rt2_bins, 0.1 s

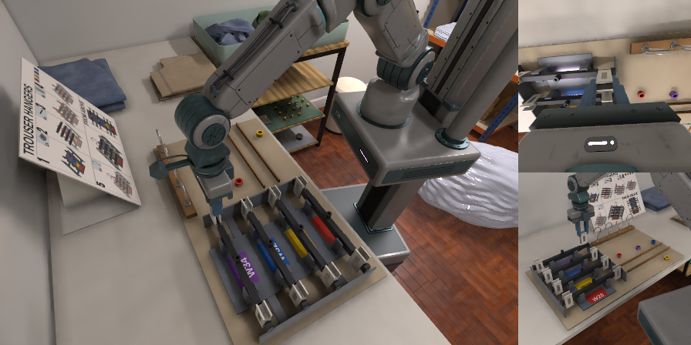R 612 268 142, 1 0 -100, 29 -96 0, 29. Base. Camera 602 630 647, -16 -64 -75, -98 20 4

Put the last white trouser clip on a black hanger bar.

0 128 128 123 128 128 128 254 128 128 128
